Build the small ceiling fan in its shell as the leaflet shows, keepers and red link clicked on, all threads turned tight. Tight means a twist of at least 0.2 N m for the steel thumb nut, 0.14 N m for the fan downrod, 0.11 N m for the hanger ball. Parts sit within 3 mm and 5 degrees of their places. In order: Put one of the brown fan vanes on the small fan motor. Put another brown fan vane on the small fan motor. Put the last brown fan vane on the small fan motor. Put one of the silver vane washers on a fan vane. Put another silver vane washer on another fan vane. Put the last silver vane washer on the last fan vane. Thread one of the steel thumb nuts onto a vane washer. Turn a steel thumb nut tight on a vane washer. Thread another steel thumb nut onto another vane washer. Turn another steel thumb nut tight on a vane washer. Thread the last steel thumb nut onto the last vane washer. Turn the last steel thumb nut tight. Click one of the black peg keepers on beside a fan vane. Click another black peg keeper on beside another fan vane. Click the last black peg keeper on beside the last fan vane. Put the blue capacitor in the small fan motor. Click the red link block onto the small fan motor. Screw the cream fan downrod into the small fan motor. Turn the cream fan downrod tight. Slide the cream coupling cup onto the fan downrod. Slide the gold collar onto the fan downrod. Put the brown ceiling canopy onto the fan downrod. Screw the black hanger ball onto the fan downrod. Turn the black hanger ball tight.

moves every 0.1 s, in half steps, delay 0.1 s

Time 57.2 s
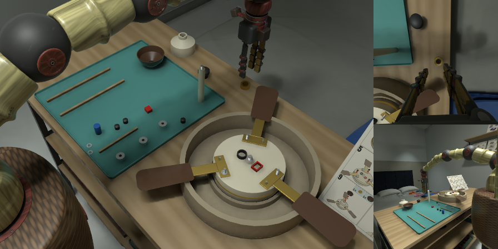C548 R547699486500600499575501566045e474596418

R502532501
R498512495
hold
hold
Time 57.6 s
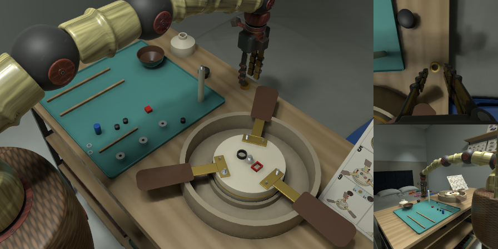C548 R547708489500600499575500566045e474604419

hold
hold
hold
R497494492
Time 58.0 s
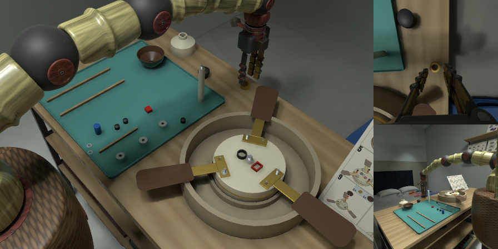C548 R548708489500600500575500566045e474604419

R498494490
R497494492
hold
hold
